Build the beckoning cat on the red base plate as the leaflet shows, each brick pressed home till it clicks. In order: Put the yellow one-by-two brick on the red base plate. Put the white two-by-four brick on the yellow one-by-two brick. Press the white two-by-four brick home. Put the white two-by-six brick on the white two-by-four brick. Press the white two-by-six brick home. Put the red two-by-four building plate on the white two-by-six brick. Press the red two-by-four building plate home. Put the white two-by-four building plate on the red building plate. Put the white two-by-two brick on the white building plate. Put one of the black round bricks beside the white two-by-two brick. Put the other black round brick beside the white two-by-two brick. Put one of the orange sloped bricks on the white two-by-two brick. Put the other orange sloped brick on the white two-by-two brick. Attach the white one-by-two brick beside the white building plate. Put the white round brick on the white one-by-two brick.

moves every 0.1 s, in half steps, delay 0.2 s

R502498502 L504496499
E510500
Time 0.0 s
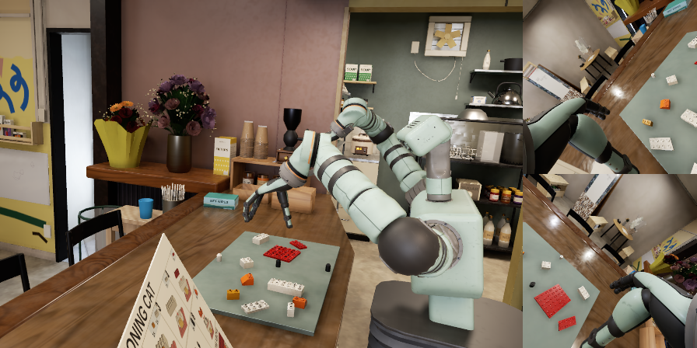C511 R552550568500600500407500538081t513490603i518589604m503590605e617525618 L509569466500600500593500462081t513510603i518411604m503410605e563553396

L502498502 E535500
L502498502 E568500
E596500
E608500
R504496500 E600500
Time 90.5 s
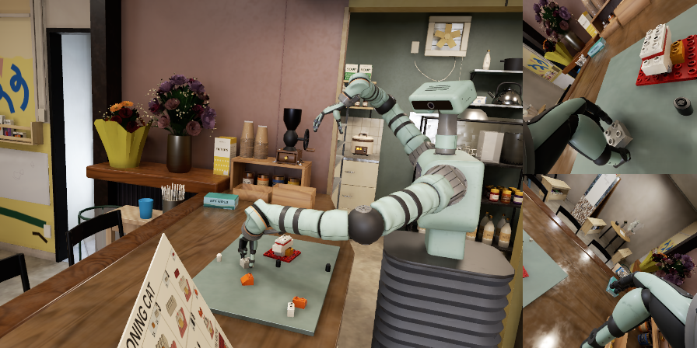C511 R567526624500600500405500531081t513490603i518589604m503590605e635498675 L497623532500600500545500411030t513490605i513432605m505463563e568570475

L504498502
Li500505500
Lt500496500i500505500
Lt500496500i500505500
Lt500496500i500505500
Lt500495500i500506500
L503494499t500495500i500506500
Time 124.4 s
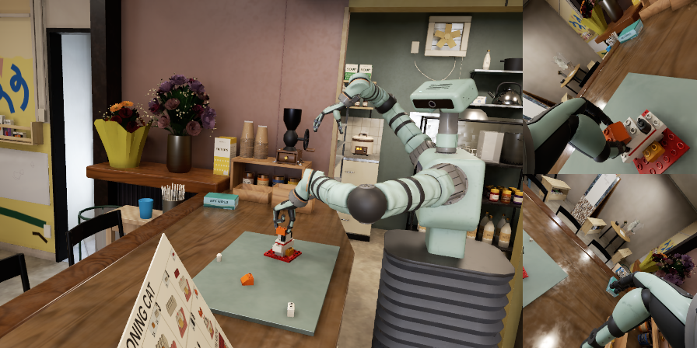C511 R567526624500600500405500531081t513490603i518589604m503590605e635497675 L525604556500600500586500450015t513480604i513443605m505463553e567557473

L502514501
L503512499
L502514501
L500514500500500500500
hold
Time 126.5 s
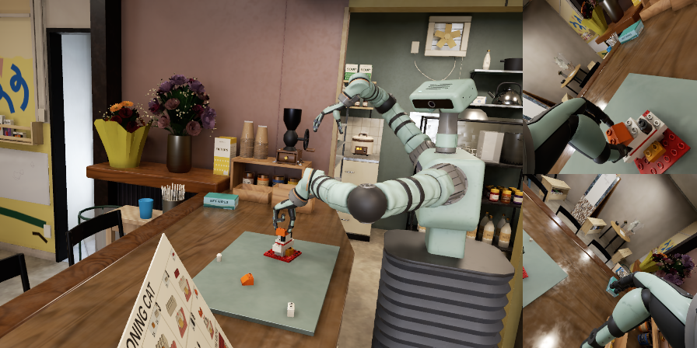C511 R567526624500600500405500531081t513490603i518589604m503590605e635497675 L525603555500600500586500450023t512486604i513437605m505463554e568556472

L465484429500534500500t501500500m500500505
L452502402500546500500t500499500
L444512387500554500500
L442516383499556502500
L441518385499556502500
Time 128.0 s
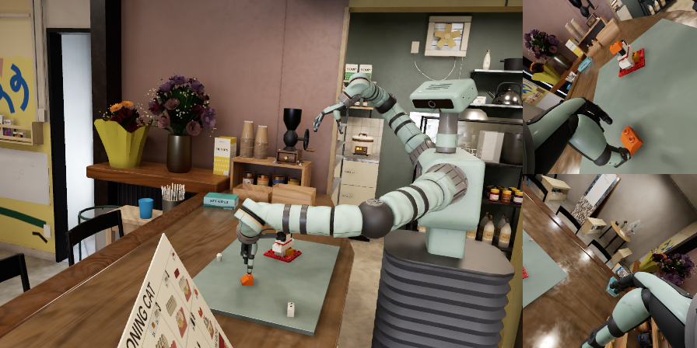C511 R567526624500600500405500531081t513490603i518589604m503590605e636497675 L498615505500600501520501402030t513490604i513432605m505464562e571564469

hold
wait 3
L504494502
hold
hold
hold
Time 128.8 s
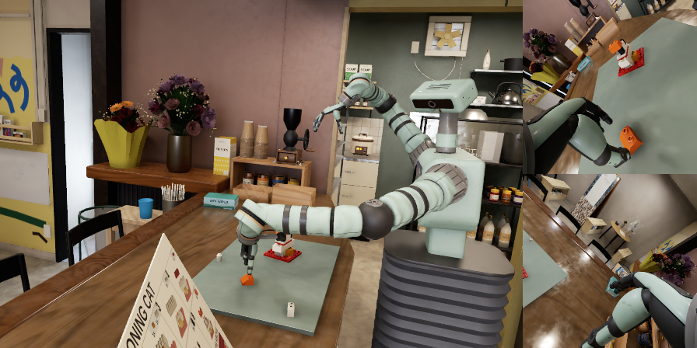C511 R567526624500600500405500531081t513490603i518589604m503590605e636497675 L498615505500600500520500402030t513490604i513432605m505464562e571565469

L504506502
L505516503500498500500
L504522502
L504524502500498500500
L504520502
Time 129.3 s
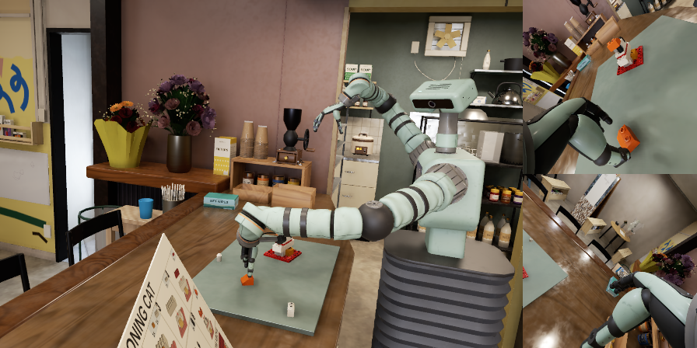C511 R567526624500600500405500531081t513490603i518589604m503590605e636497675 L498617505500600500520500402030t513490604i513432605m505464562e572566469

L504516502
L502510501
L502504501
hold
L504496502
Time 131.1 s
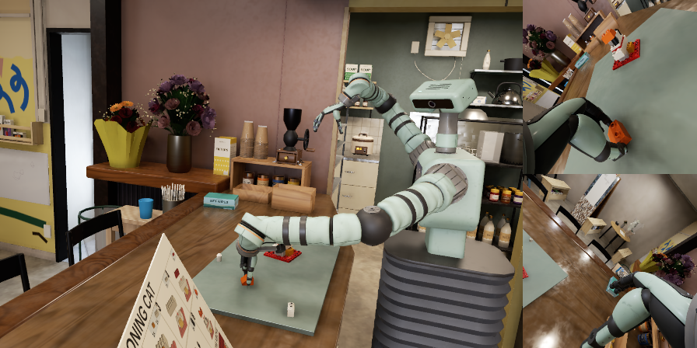C511 R567526624500600500405500531081t513490603i518589604m503590605e636497675 L498624505500600500521500402018t513482605i513441606m505464562e571569470

L510430515500494500500m500500497
L522420536500486500500t504466486i507533484m500500497
L534420559500478500500i506533484
L547436582500468500500m500500497e520450470
L557454602500460500500
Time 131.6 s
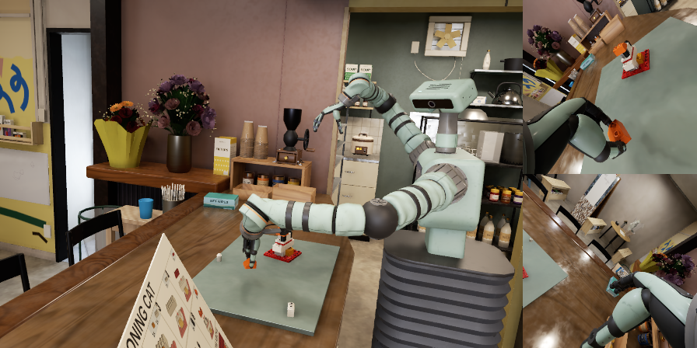C511 R567526624500600500405500531081t513490603i518589604m503590605e636497675 L500610509500600500526500404014t513480604i513442605m505464558e574562465

L561464611501458498500
L563470612503456499500m500500498
L560472613502456501500
L561474611503456499500
L558480608503458499500m500499499
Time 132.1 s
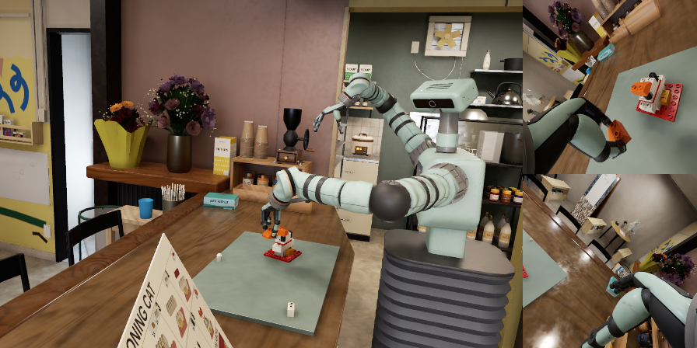C511 R567526624500600500405500531081t513490603i518589604m503590605e635496675 L515599535500600499559499419014t513480604i512443605m505463555e576551462

L552490598503462499500
L540508571503472499500
L525522543502482501500
L513526518
L505520503501498498500
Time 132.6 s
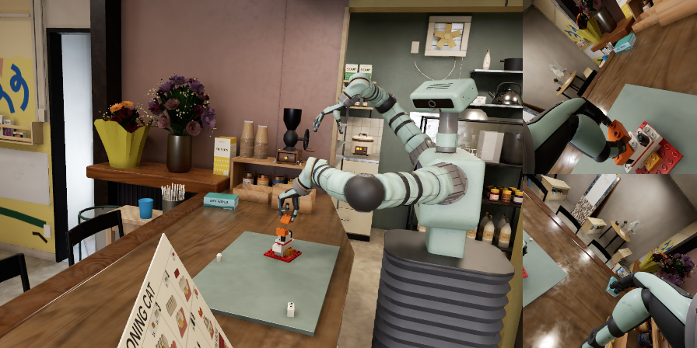C511 R567526625500600500405500531081t513490603i518589604m503590605e635496675 L528596562500600500583500445015t513480604i512443605m505463553e565551476

L504514497
L503508499
hold
L502500501
hold
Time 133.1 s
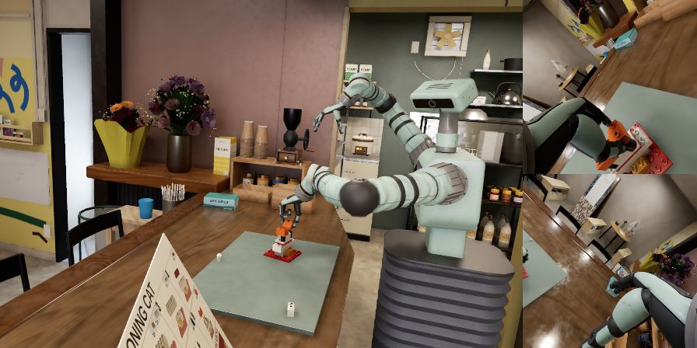C511 R567526624500600500405500531081t513490603i518589604m503590605e636496675 L530602564500600501585500448015t513480604i512443605m505463553e564554478

hold
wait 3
L501498498
hold
hold
hold
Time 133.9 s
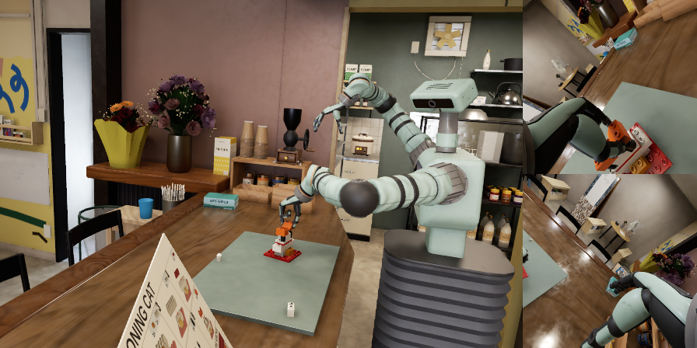C511 R567526624500600500405500531081t513490603i518589604m503590605e635496675 L530602564500600501585500448015t513480604i512443605m505463553e564555478

L500500496
L496504491
L497504492500502500500
L501502498
L500500500
L500500500
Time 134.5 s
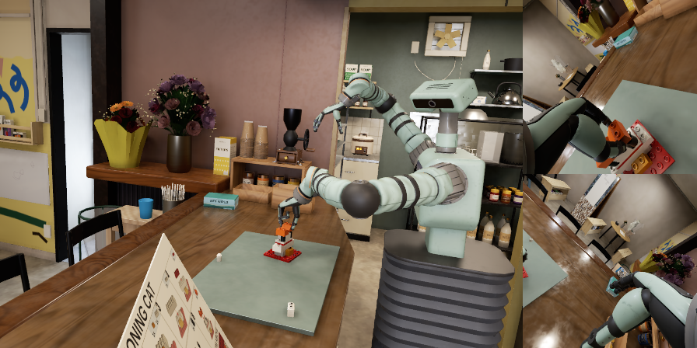C511 R567526624500600500405500531081t513490603i518589604m503590605e635496675 L529603562500600501585500447015t513480604i512443605m505463553e565555477

L504500500
hold
hold
L502500501
hold
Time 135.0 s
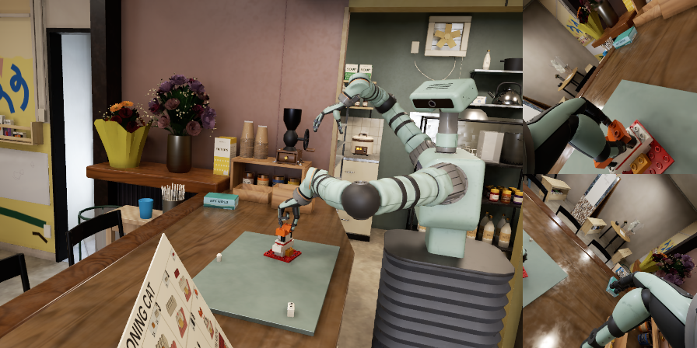C511 R567526625500600500405500531081t513490603i518589604m503590605e635496675 L529604562500600501585500447015t513480604i512443605m505463553e565556477

hold
hold
L502504501
L502508501
L502510501t502467486
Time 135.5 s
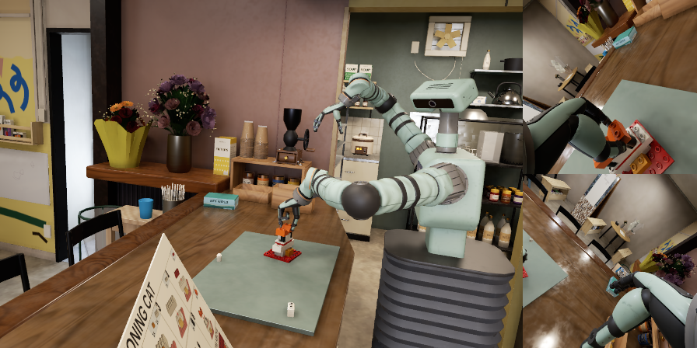C511 R567526624500600500405500531081t513490603i518589604m503590605e635496675 L529604562500600501585500447015t513480604i512443605m505463553e565556477

L503512499
L502514501
L502514501
hold
Lt504466486
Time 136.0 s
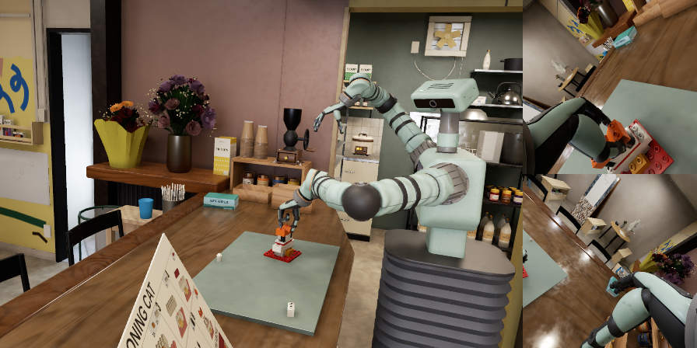C511 R567526624500600500405500531081t513490603i518589604m503590605e635497675 L529605562500600501585501447015t512480604i512443605m505463553e565557477

L502506501
L502500501
L502500501
hold
hold
L504500500t503474491i505525490
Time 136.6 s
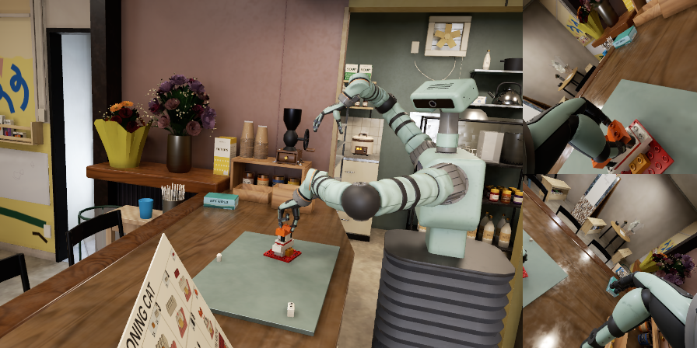C511 R567526624500600500405500531081t513490603i518589604m503590605e635497675 L529605563500600501585500447015t512480604i512443605m505463553e565556477

L503498499t501491498i502509498
Lt500501500i500499500
Lt500501500i500499500
L503490499t500501500i500499500
L503480499t500502500i500498500
L503468499499498502500t500506500i500495500m500500501
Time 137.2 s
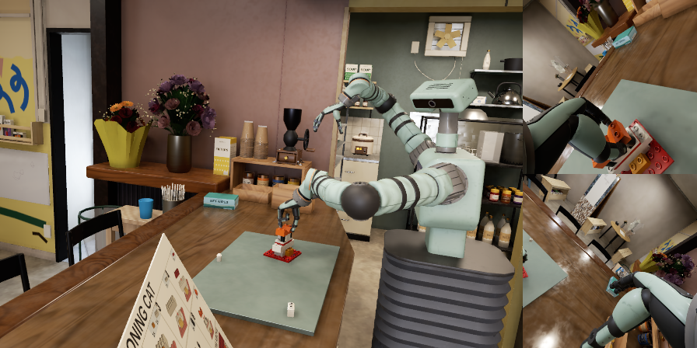C511 R567526625500600500405500531081t513490603i518589604m503590605e635496675 L529605563500600501585500447018t512482604i512441605m505463553e565556477

L502460492499494502500t500509500i500490500m500501505
L498464470496480503500t500507500i500493500m500501506
L494478443492464503500t500503500m500501506
L492492417486448504500i501499500m500500505
L490504400485436503500
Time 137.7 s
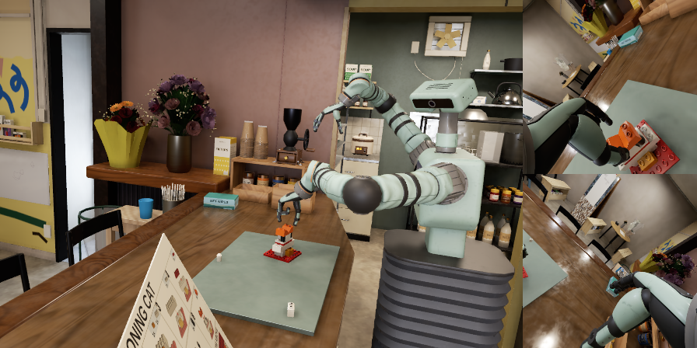C511 R567526625500600500405500531081t513490603i518589604m503590605e636496675 L529598561500600500587500450028t512489604i512433605m505463556e565551475

L486508393483430502500
L487510391481430501500
L485510391480430499500
L485510391482430495500
L486510389483430493500
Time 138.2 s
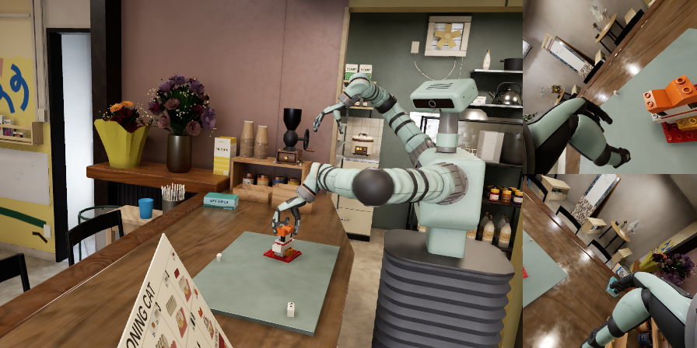C511 R567526624500600500405500531081t513490603i518589604m503590605e635496675 L525599532502599486600500510030t512491604i513431605m505464562e569545469

L484512390482430491500
L485512388483430489500
L485510388486430488500
L483510387489430487500
L486512389490430485500
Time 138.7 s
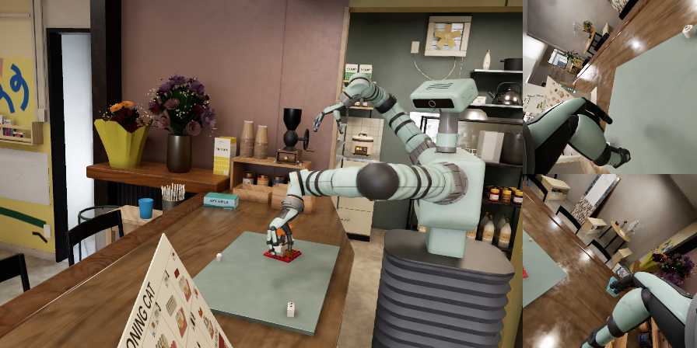C511 R567526624500600500405500531081t513490603i518589604m503590605e635496675 L521603502522595478573499569030t512490604i513431605m505464562e571542468

L492518396491436486500
L498526406493444487500
L510534435496462491500
L518538466497480496500
L518530487
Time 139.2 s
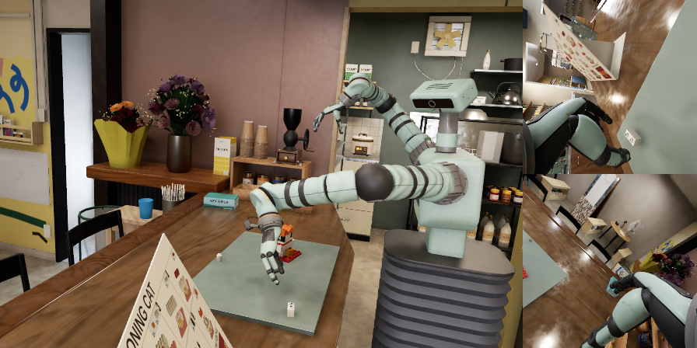C511 R567526624500600500405500531081t513490603i518589604m503590605e636496675 L518607475543590490524499597030t512490604i513431605m505464562e569544471

L515518497500498500500
L509510500
L506506501
hold
hold
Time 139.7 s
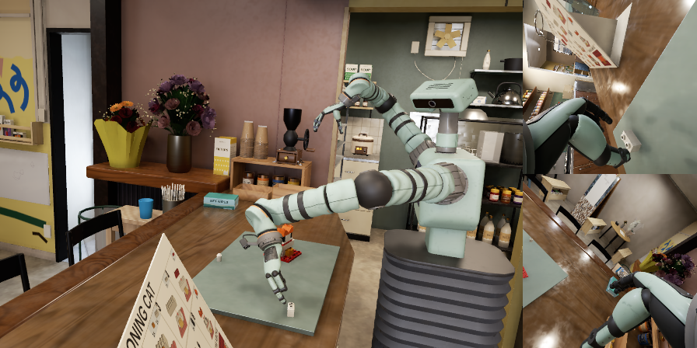C511 R567526624500600500405500531081t513490603i518589604m503590605e636496675 L521615468547588495510500599030t512490604i513431605m505464562e569547470

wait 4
L504496502
hold
hold
L508502502500498500500
L513512500
L516518499499498502500
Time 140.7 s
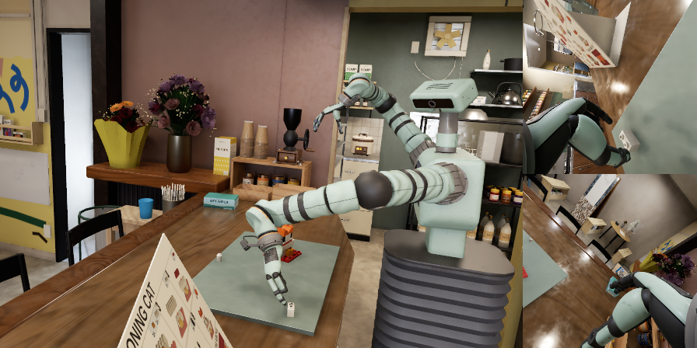C511 R567526624500600500405500531081t513490603i518589604m503590605e636496675 L522616468547588495510500599030t512490604i513431605m505464562e569548470

L516520499499498502500
L514518499500498500500
L512514502
L510508503
L506502501
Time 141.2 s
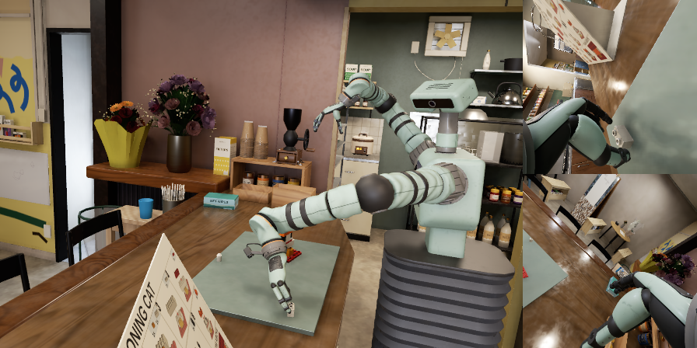C511 R567526624500600500405500531081t513490603i518589604m503590605e636496675 L525621468547588496508500600030t512490604i513431605m505464562e570549469

hold
hold
L504500500t501497500i500503500
L504502500t501495500i500505500
Lt500495500
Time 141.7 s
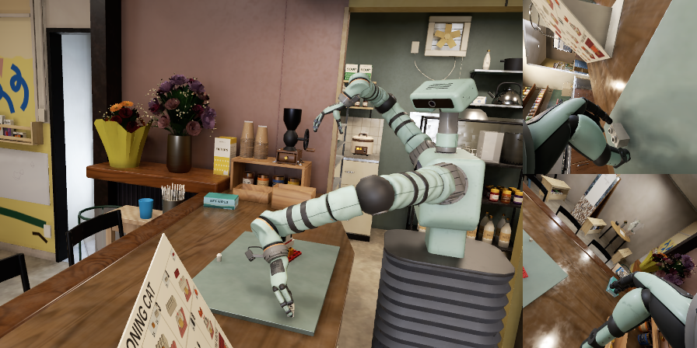C511 R567526624500600500405500531081t513490603i518589604m503590605e636496675 L526623468547588496508500600030t512490604i513431605m505464562e570550469

Lt500495500i500505500
L504496502t500496500i500505500
Lt500496500i500505500
Lt500496500i500505500
Lt500496500i500505500
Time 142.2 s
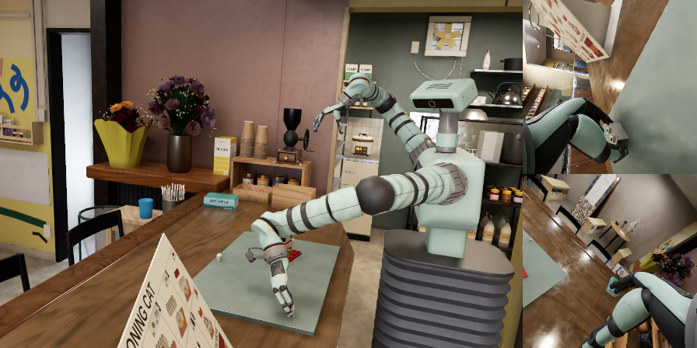C511 R567526624500600500405500531081t513490603i518589604m503590605e635496675 L526624468547588496508500600021t513484605i513438605m505464562e570550469

L499490502t500495499i500505499
L494480503t501482495i502517494m500500498
L487462511500506500500t503470489i505528488m500500497
L483446527500512500500t503467487i505531486
L490442558500528500500t503466486i506532485m500500497
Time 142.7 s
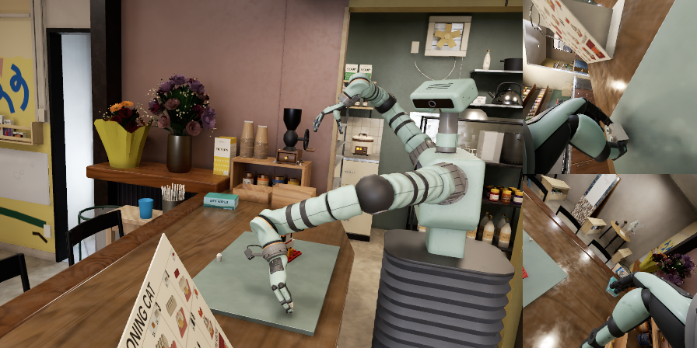C511 R567526624500600500405500531081t513490603i518589604m503590605e636496675 L525621468547588496509500600015t513481604i513442605m505464561e570550469

L501448589500544500500
L512458610500556500500m500500497
L519466623500562500500t504467486e487488520
L523470628500564500500e480498530
L526472627500566500500m500500498e476486542
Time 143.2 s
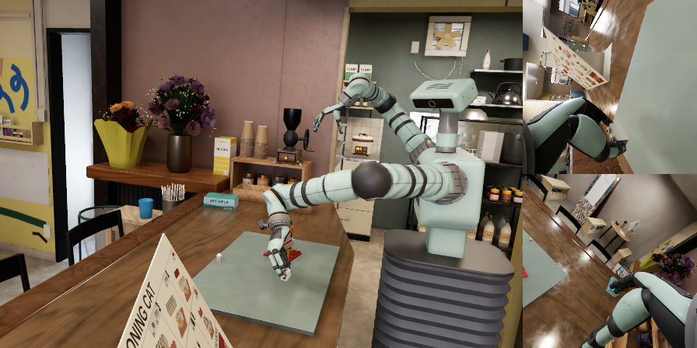C511 R567526624500600500405500531081t513490603i518589604m503590605e636496675 L524609489542588479545500589014t512480604i513443605m505463557e568542472

L526472627501566498500
L526470627501566498500
L528474626501564498500m500499498
L527472625500564500500
L525472624500566500500e476518558
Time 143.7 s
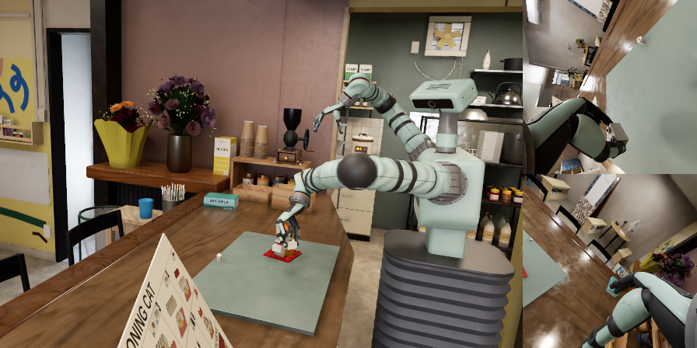C511 R567526624500600500405500531081t513490603i518589604m503590605e635497675 L529602520524588459586500551014t512480604i513443605m505463555e562539482

L527472625501566498500e479524557
L526474622501566498500e482528556
L525474620503564499500e485538558
L522488604503558499500
L514502584502552501500
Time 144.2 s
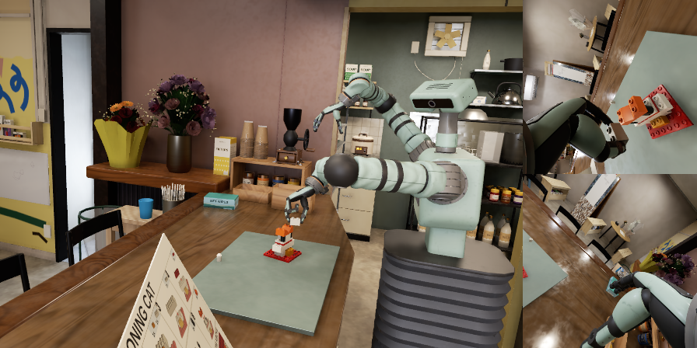C511 R567526625500600500405500531081t513490603i518589604m503590605e636496675 L535594557493588453599500485015t512480604i513443605m505462553e556542499

L502528548502540501500
L493550517502526501500
L489558494500514500500e511572479
L489552483500506500500e512560477
L491536484
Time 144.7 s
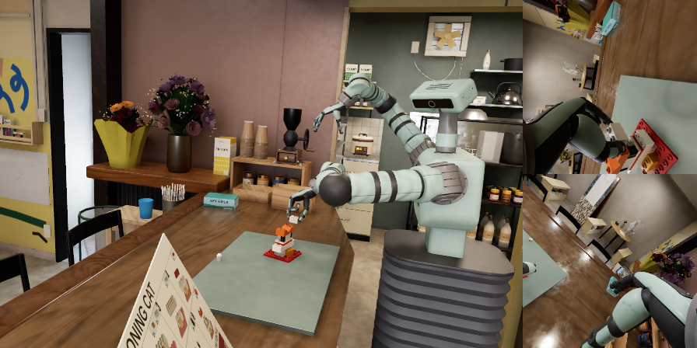C511 R567526625500600500405500531081t513490603i518589604m503590605e636497675 L535601573476588459586500449015t512480604i513443605m505462553e555557505

L495522488
L499512493
L500506496
Lt506467486
L501500498
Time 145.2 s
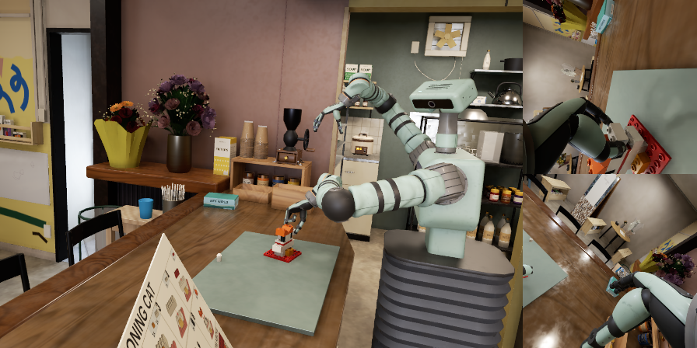C511 R567526625500600500405500531081t513490603i518589604m503590605e636497675 L533609569475588460586500448015t512480604i513443605m505462553e557566501

hold
hold
hold
hold
hold
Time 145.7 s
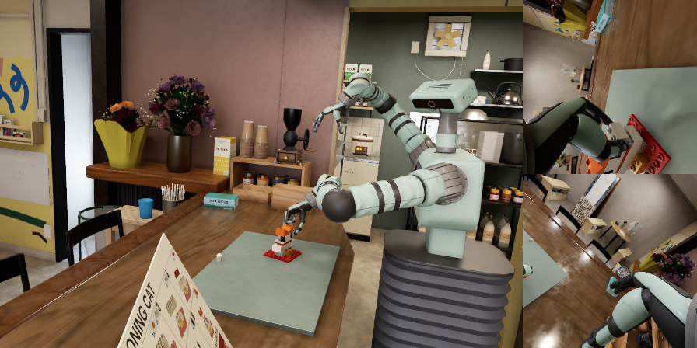C511 R567526625500600500405500531081t513490603i518589604m503590605e636497675 L533610569475588460586500448015t515480604i513443605m505462553e557566500

L501498498
L502498496
Lt502467486
hold
hold
L500498496500506500500
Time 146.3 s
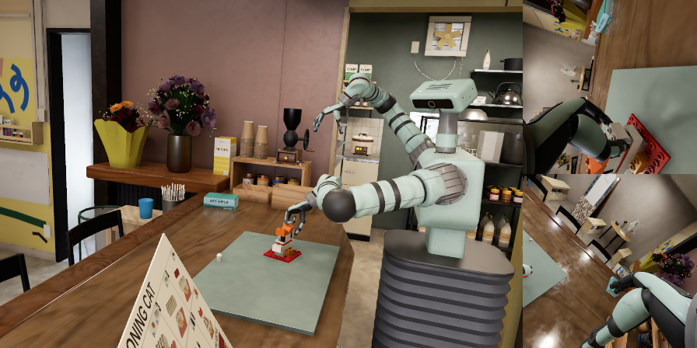C511 R567526625500600500405500531081t513490603i518589604m503590605e636497675 L533610569475588460586500448015t515480604i513443605m505462553e557566500

L499502493500510500500
L499502493
L499502493
L500502496
L501502498
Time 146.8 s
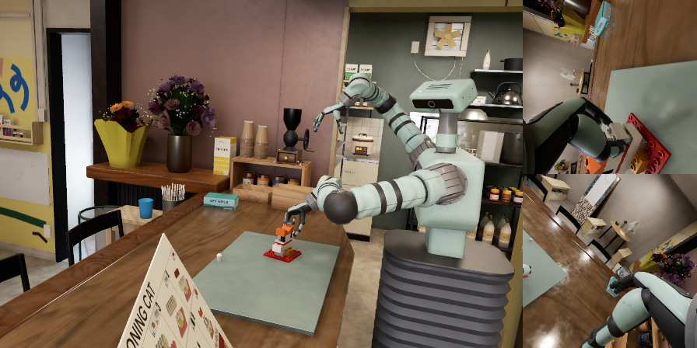C511 R567526625500600500405500531081t513490603i518589604m503590605e636497675 L532611568474588461583500445015t514480604i513443605m505462553e558566498

hold
L500500500
L503500499
L505500498
hold
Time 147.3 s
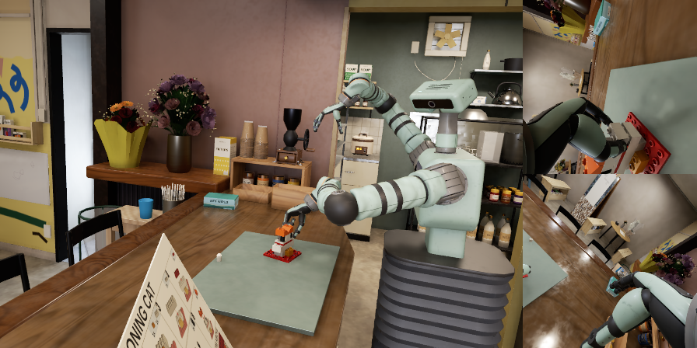C511 R567526625500600500405500531081t513490603i518589604m503590605e636497675 L532612567474588461583500445015t514480604i513443605m505462553e558567497

L503500499
hold
hold
L502504501
L502508501
L503510499
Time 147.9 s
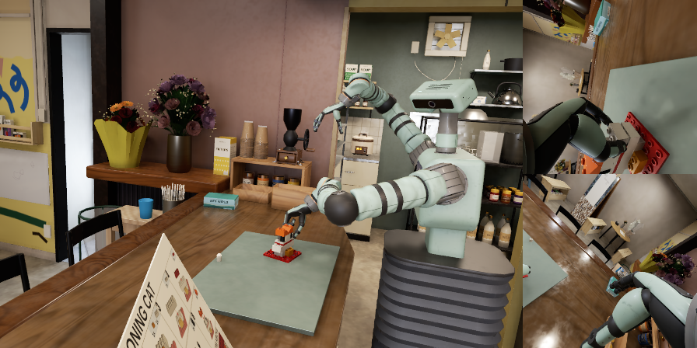C511 R567526625500600500405500531081t513490603i518589604m503590605e635497675 L532612567474588461583500445015t514480604i513442605m505462553e558567497

L501510498
L501510498
L501508498
L501504498
L501500498
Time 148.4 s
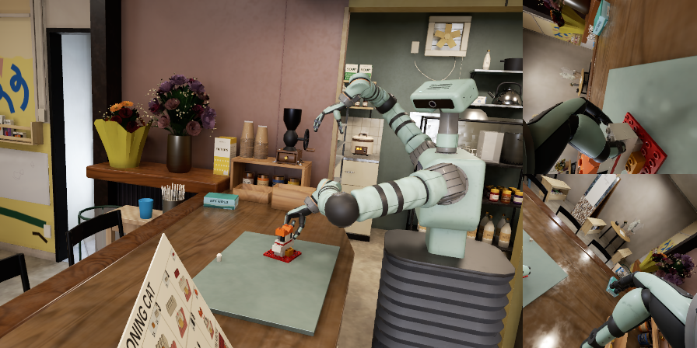C511 R567526625500600500405500531081t513490603i518589604m503590605e635497675 L532613567473588461583500445015t512480604i513442605m505462553e558568497

L501500498
L501500498
hold
hold
Lt503475491i504525491
L501498498t501491498i501509498
